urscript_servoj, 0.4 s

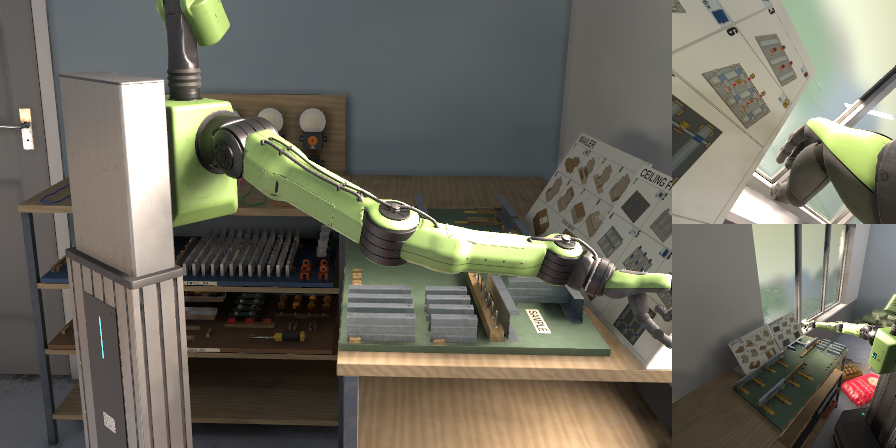R joints 8 71 47 -31 62, 382 -880 83, 6 -62 -78, 44 -69 58, 28, tips 15 25 124, 24 68 126, 6 68 126, -10 40 66. Torso joints 637. Base. Camera -773 -1268 579, 67 69 -28, 71 -70 0
servoj([0.1446, 1.2329, 0.8217, -0.5490, 1.0823])
rq_move(181)
set_thumb([0.015, 0.025, 0.124])
set_index([0.024, 0.068, 0.126])
set_middle([0.006, 0.068, 0.126])
set_ring([-0.010, 0.040, 0.066])
set_torso([0.637])
set_base([0.000, 0.000, 0.0000])

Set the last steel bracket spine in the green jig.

servoj([0.0678, 1.2401, 0.6693, -0.1692, 1.2371])
set_index([0.023, 0.068, 0.126])
set_middle([0.006, 0.068, 0.125])
set_base([0.000, 0.000, -0.0003])
